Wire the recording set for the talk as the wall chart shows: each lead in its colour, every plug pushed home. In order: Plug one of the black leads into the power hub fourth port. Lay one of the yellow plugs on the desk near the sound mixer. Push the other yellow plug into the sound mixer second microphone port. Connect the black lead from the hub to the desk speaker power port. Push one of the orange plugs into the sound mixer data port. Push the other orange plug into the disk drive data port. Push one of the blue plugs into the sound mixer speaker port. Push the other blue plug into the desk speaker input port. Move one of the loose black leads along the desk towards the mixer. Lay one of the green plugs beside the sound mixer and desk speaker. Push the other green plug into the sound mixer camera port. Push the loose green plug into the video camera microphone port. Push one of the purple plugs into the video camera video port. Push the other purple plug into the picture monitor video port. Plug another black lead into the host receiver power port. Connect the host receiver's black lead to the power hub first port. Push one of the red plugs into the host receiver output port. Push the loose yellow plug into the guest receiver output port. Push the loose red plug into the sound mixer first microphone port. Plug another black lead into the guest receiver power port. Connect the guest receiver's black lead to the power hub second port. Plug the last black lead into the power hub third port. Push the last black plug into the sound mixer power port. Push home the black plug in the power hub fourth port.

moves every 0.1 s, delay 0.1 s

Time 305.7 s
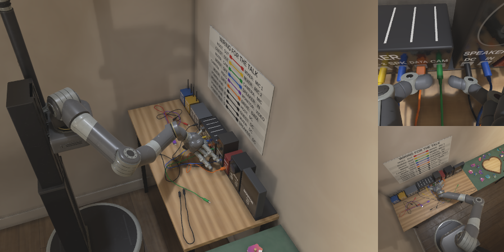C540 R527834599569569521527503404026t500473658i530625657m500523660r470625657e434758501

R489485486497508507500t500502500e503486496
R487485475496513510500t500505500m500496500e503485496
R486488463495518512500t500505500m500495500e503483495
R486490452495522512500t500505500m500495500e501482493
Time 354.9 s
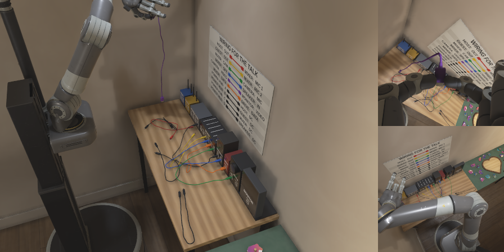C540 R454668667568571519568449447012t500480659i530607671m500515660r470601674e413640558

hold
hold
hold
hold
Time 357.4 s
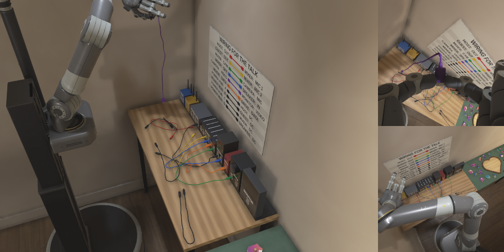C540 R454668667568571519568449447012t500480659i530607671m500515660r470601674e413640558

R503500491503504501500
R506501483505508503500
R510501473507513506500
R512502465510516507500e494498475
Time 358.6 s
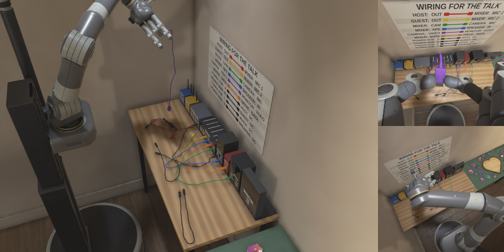C540 R469671624564577509516498401012t500480659i530607671m500515660r470601674e403640526

R517504457513522501500e486505476
R517504458512521500500e485504479
R518504459512520500500e485504481
R518504459512520500500e486503483
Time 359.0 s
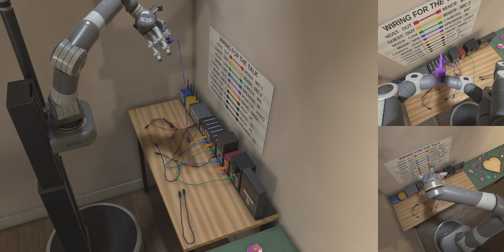C540 R478674603565576504481521404012t500480659i530607671m500515660r470601674e396643512

R519504458511520501500e487504484
R520505459511519501500
R521505460511518500500
R521504460511517500500
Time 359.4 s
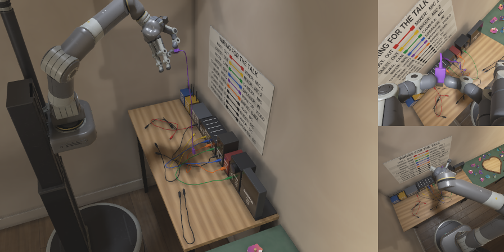C540 R486675587565576499457535417012t500480659i530607671m500515660r470601674e392645506

R522504459511516501500
R522505460512515501500
R523506460512514501500e499510486
R524506460512514501500e502511486
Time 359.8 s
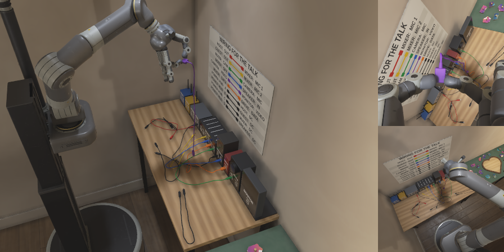C540 R496678569563578497438548438012t500480659i530607671m500515660r470601674e389648500

R524506461512513501500e502512486
R524506461512512500500e502513486
R524507462511511499500e502514486
R524508462511511498500e502515486
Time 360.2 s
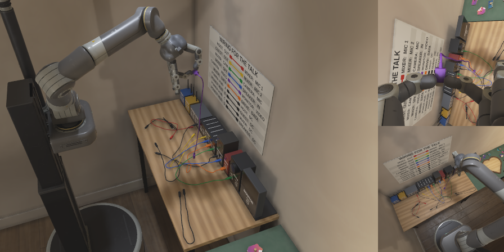C540 R507681551561579500427556461012t500480659i530607671m500515660r470601674e390653494

R524510462512512498500e502515485
R524512462512513497500e501515486
R524515463511513496500e501515487
R523518466510513496500e502515488
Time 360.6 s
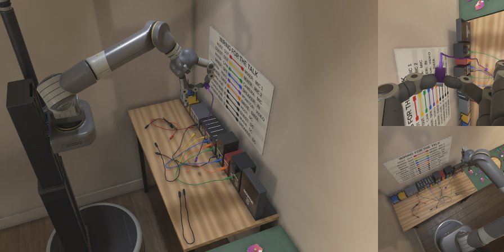C540 R518686534564577502424564487012t500480659i530607671m500515660r470601674e391660488

R521524471510513497500
R517531475509514499500
R510537481508515503500
R502541487506516506500e505498504
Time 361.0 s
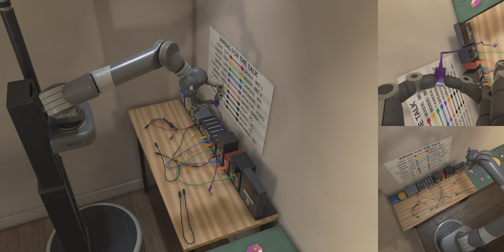C540 R527698521565576500425565513012t500480659i530607671m500515660r470601674e392666484

R494542490505516510500e506495507
R489542491505515512500e508494508
R486540492504514514500e510495509
R484540494504513516500
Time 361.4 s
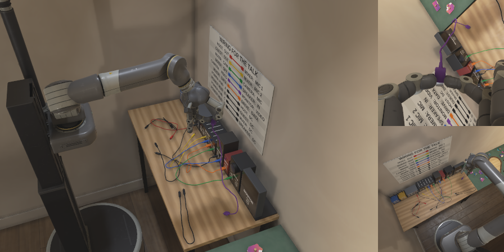C540 R524717517552585493422551536012t500480659i530607671m500515660r470601674e395664486

R483540495505512516500
R483540495506511516500
R485541495506510516500e519509502
R488542497505510515500e521514500
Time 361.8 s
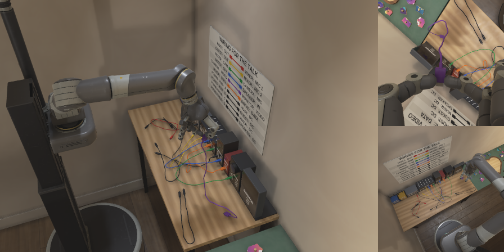C540 R516735514529596493420528554012t500480659i530607671m500515660r470601674e401664489

R492541499504508513500e521516501
R495538500503506510500e520516501
R497531501502504507500e516514500
R499522501501503505500
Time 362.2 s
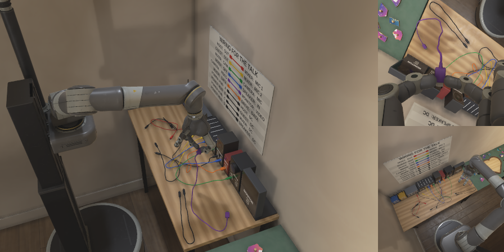C540 R512754514509600497424509564012t500480659i530607671m500515660r470601674e411672489

R500511501
R500503501500500501500t500517488m500475484
hold
hold
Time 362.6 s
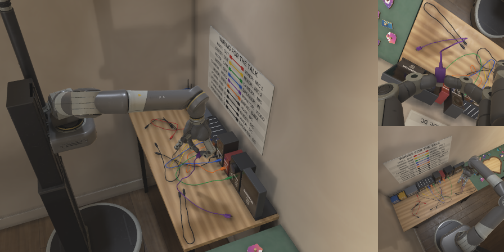C540 R512758514507600497425507565012t500480659i530607671m500515660r470601674e413673490

hold
hold
R500499500
hold
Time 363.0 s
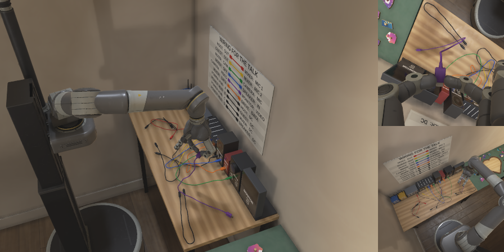C540 R512757514507600497425507565012t500480659i530607671m500515660r470601674e413673490

hold
hold
hold
hold
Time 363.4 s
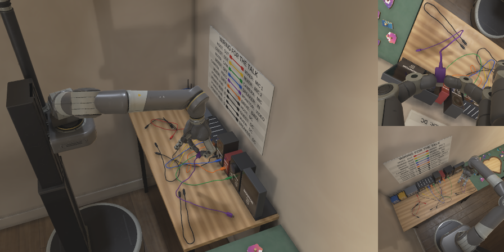C540 R512757514507600497425507565012t500480659i530607671m500515660r470601674e413673490

hold
hold
hold
hold
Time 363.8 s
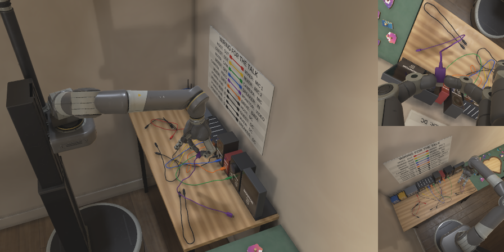C540 R512757514507600497425507565012t500480659i530607671m500515660r470601674e413673490

hold
hold
R502512501500501501500
R506525501501503503500
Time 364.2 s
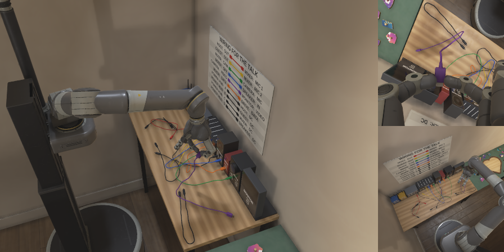C540 R512758514507600497425507565012t500480659i530607671m500515660r470601674e413673490

R510538502501504504500e521524501
R511546502501504505500e525530502
R511551502502504506500e527534504
R512553502502505506500e528536507
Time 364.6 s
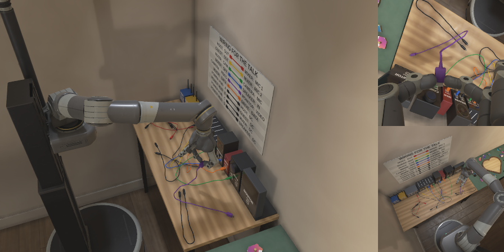C540 R516776515499600499428500570012t500480659i530607671m500515660r470601674e422683491

R513555503501505506500e528540510
R513555503501505505500
R512555502502505505500
R512554502502504505500
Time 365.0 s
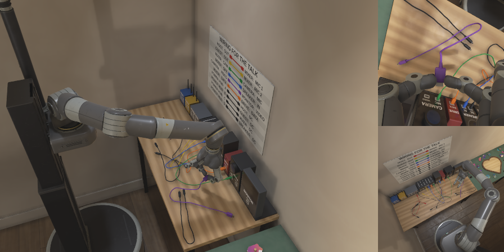C540 R522803516488599503435489576012t500480659i530607671m500515660r470601674e438705497

R512554502502504505500
R512554501502504505500
R509551501501503503500
R506547501501502501500e509545520
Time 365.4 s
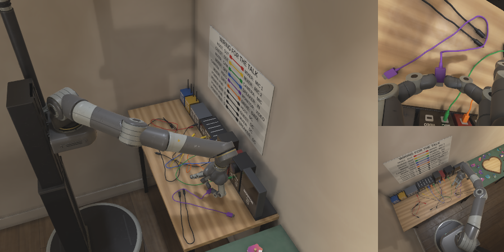C540 R526824517480598507441482578012t500480659i530607671m500515660r470601674e446722506

R503538500500502500500e505539515
R501530499e503528511
R501520500
R500513500t500514491m500481489r500505497
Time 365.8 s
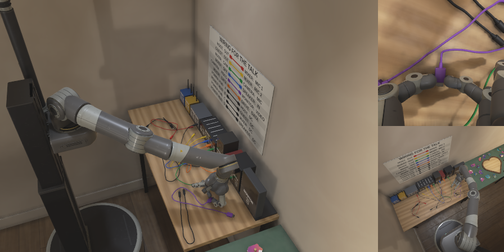C540 R527841517479597508442480579012t500480659i530607671m500515660r470601674e449740516

R501506499t500505497i500501500m500493497r500502499
Rt500499500m500501500r500500501
Rt500497501m500502500r500499500
Rt500495501i500500501m500503499
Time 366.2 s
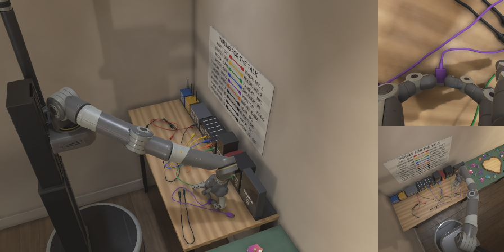C540 R527842517479598508442481579014t500480658i530607671m500517661r470601674e449741516

Rt500494501i500498502m500504500r500497502
Rt500495500i500508494m500507500r500510494
Rt500497500i500512491m500505500r500515490
Ri500513490m500502500r500516489
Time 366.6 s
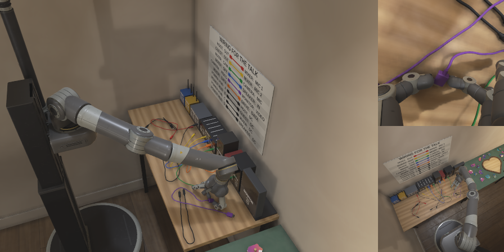C540 R527843517479598508442481579024t500475658i530610669m500522660r470606672e449741516

Ri500511491r500509493
Rt500501500r500511491
Rt500501500i500505496r500508493
Rr500507494
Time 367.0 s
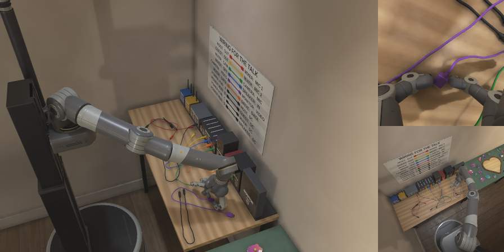C540 R527842517479598508442481579026t500474658i530623659m500523660r470620661e449741516

hold
hold
R497496500500496501500
R494492500499491502500
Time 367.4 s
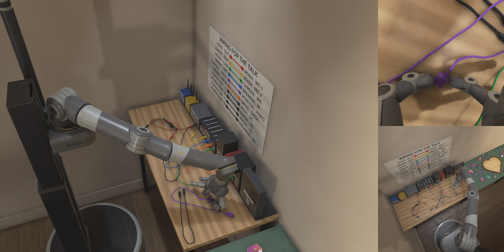C540 R527842517479597508442481579025t500475658i530624658m500523660r470625657e449741516

R491491499496483503500
R488492498494476504500
R488493499493472505500t500504498i500499500m500493497r500498501
R488493500492470505500t500502500i500501499m500498500r500500499
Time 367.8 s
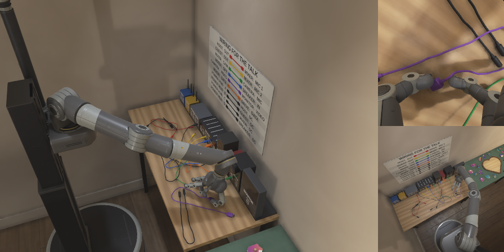C540 R523839516474596494422482560025t500475658i530624658m500523660r470625657e449737514

R488494501491469504500t500504498i500500499m500494497r500498502
R489495501491469503500t500500501i500503497m500502501r500502499
R490495501491469502500i500505496e496485490
R491496502491470500500t500499501i500503497e494486487
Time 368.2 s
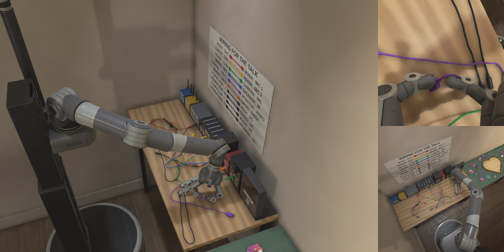C540 R518836515478593469403483519018t500478658i530620661m500519659r470625657e448729512

R491496502491470499500i500504496m500501501
R492496502491470499500
R494497502491470498500e491487486
R494498502492470496500
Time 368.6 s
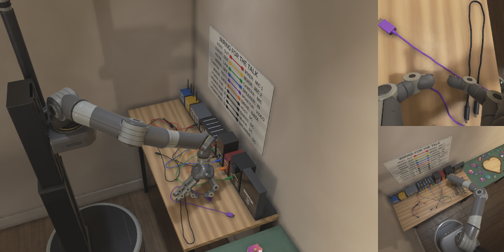C540 R515834516499587451405484474021t500477658i530624657m500521660r470624658e445722506

R495498502493471495500
R496498502494473495500e488492484
R498498502495475495500e485496481
R498499501495476495500
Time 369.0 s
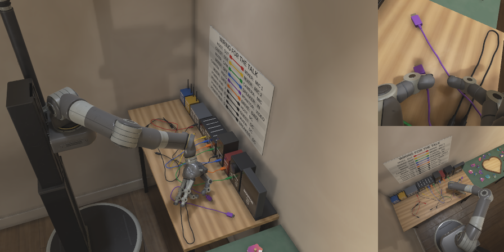C540 R514833517528581448424486437021t500477658i530625657m500521660r470624658e440717499

R499499500496477494500
R500500502497478494500e483499481
R501500502497478494500
R502500501498479494500
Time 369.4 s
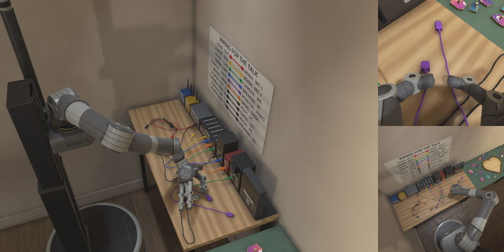C540 R514833518554573459453486413021t500477658i530625657m500521660r470624658e432715489

R502501500499482494500e481502481
R502501501499484495500
R502503500499487496500
R503503501500492497500
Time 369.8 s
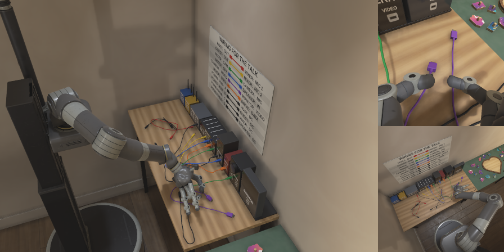C540 R515833519568568472475486404021t500477658i530625657m500521660r470624658e426716483

R502502501501496498500
hold
R500500499
hold
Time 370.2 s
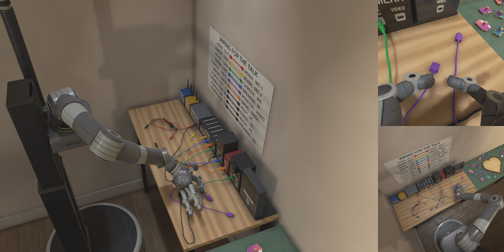C540 R516834519570567475478487403021t500477658i530625657m500521660r470624658e425716482

hold
hold
R502498500501503506500
R505495501502506512500
R507494503503507516500e519471523
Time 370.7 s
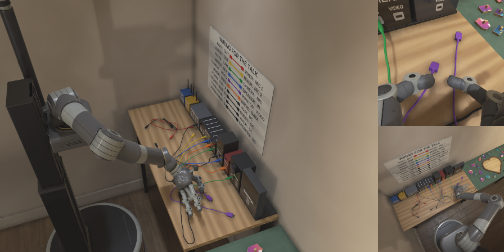C540 R516833518567570475477487404021t500477658i530625657m500521660r470624658e426714483

R507494503504508517500e519472526
R507494503505509517500e519476527
R508495503505509517500e516487522
R508497504506509518500e513499516
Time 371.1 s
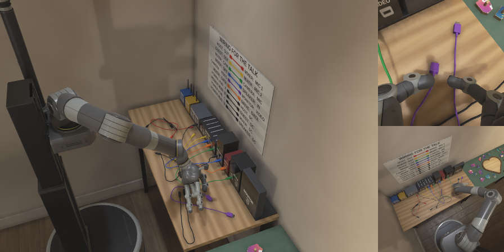C540 R519831519542586472467486407021t500477658i530625657m500521660r470624658e435702496

R508498503506509518500e513507514
R507499502506508517500e513512513
R507500503506507515500
R504500502504504509500
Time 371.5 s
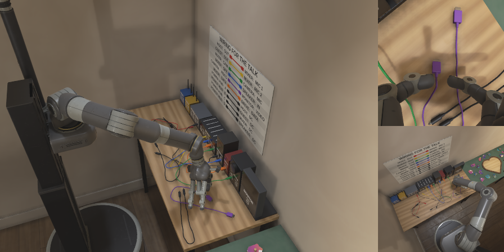C540 R521831520519595476460485410021t500477658i530625657m500521660r470624658e439705500

hold
hold
R500500501500500500500
R500501501
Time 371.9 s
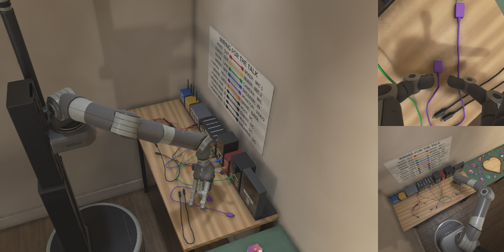C540 R522831521510597479458485411021t500477658i530625657m500521660r470624658e441708501

R501507500
R502513499
R502514499
R501512499
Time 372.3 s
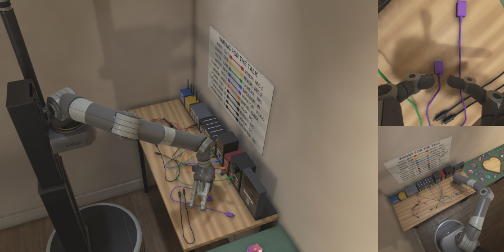C540 R522834521510597479458485411021t500477658i530625657m500521660r470624658e442710502

R501508499
R501505499
hold
hold
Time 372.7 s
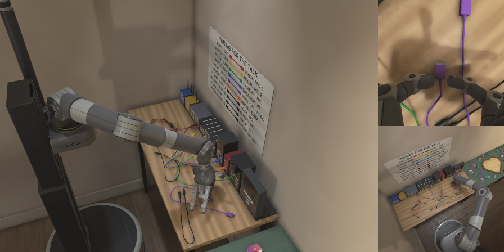C540 R523838520510597479458485411021t500477658i530625657m500521660r470624658e443713503

Rt500504500m500496500
Rt500506500m500495500
Rm500495500
Rt500504500m500495500
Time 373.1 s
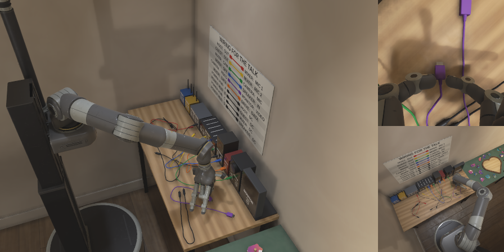C540 R523838520510597479458485411013t500481658i530625657m500517661r470624658e443713503

Rt500500499m500496498
Rt500507495i500495504m500486492r500498502
Rt500513491i500493506m500477485r500494505
Rt500516489i500492506m500474482r500490508
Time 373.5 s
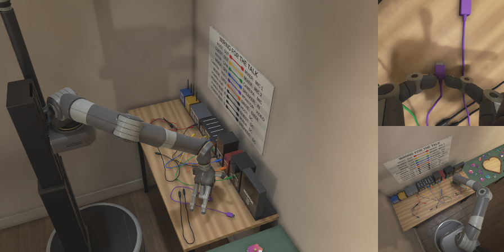C540 R523838520510597479458485411012t500481658i530622659m500516660r470623659e443713503

Ri500492506m500474483
R499501500497500494500t500518489i500492506m500473483r500492506
R497503501494500488500i500492505r500492505
R496503502493500485500i500492505r500492505
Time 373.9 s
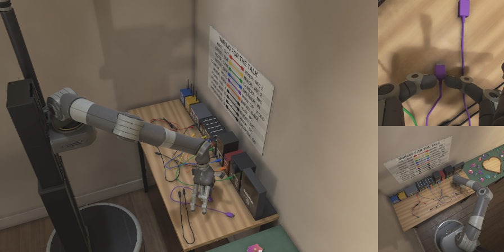C540 R523839520516596476457485411012t500481659i530613666m500516660r470613667e443712503

R496503502493500484500t500518488i500492505r500492505e501489504
R497504502492500484500i500492505r500492505e502496504
R497505502492500484500i500492504r500493504
R497506502492500484500i500492504
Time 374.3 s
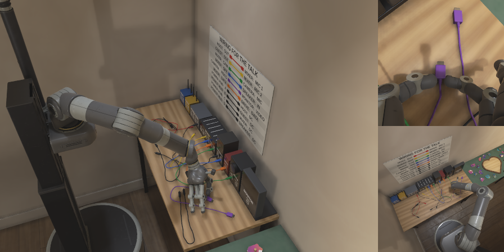C540 R522840521538586465453485413012t500481659i530603672m500516660r470603673e443707505

R497506502492500485500i500493503r500497501
R497506502492500486500
R498507501494500488500t500519488m500472482r500496502
R499507500498501492500i500499501r500494503
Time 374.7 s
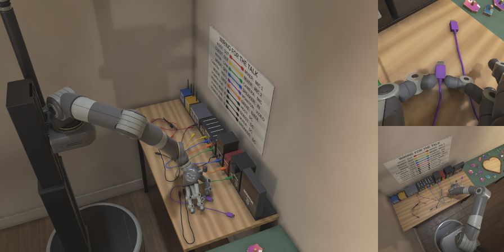C540 R521841521555571456451485414012t500481659i530595676m500516660r470603672e445712507

R499506499
R499506499502500498500
hold
hold
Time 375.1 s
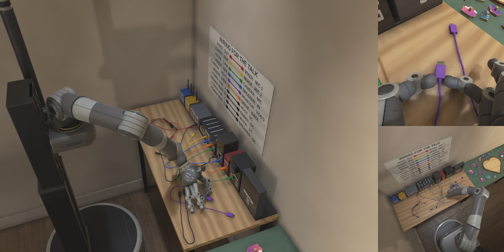C540 R521841522557567453450484415012t500480660i530595676m500515660r470603672e447714509

R500494499
R502482500503499498500e492485490
R508473502503492498500t500520487r500494503e488478486
R512471504502485498500e484475482
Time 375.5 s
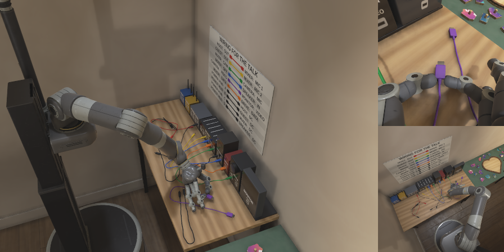C540 R522836522559568456452486413012t500480660i530595676m500515660r470597675e445711507

R514478505502481499500
R514487504502479500500
R514492504502479500500
R514495505502479499500
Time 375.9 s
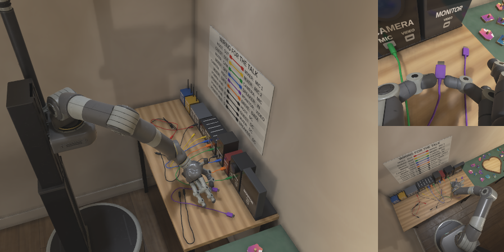C540 R528828525569568476478488403011t500480660i530594676m500515660r470595676e439702501

R515498505502480499500
R517500504502480500500
R518502505501480500500
R518505505501482500500
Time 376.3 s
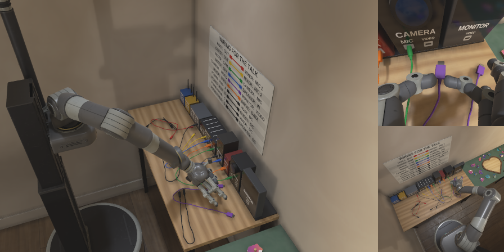C540 R535827528573568499508490401011t500480660i530594676m500515660r470595676e435701495

R518507506502484500500
R519509505501486500500
R519511505501491500500
R517512506501496500500
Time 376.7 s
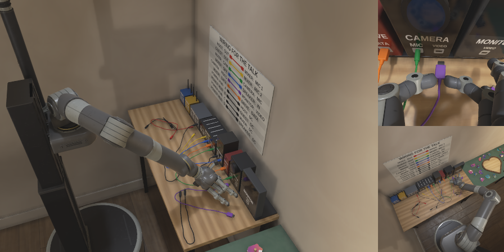C540 R543831531571569517530492405011t500480660i530594676m500515660r470595676e434709492

R510508504
hold
hold
hold
